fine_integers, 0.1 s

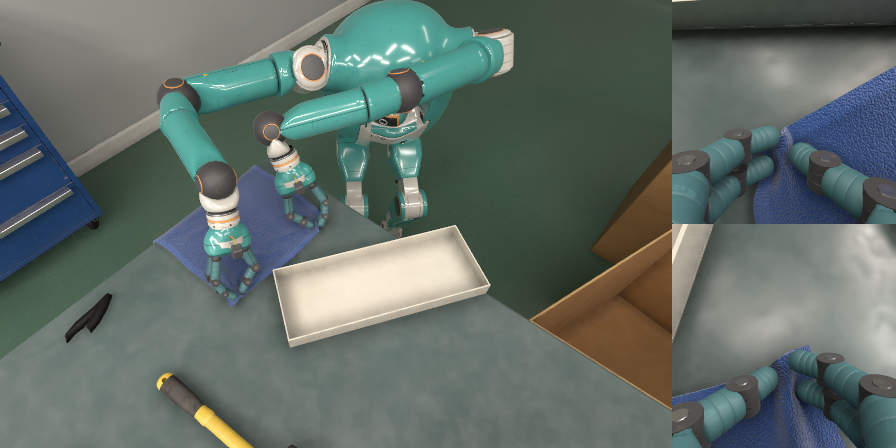R 623 -419 20, 51 1 -86, 40 -89 22, 10, tips 0 -13 144, 12 12 147, -12 16 147. L 460 -248 20, 39 32 -86, 27 -94 -23, 8, tips 0 13 145, 12 -11 147, -12 -14 147. Camera 1039 -243 773, -60 5 -80, 9 100 -1
62321,-41856,1978,28447,6905,7803,977,0,-1306,14445,1151,1158,14655,-1152,1604,14660,46047,-24768,1978,-27649,-3035,-6383,840,0,1260,14465,1151,-1135,14656,-1151,-1444,14691

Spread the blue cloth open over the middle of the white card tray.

62090,-41776,1380,28420,6917,7679,318,0,-1018,14551,1151,658,14656,-1151,1178,14652,46331,-24967,1629,-27597,-3031,-6314,161,0,961,14565,1152,-636,14657,-1151,-908,14691
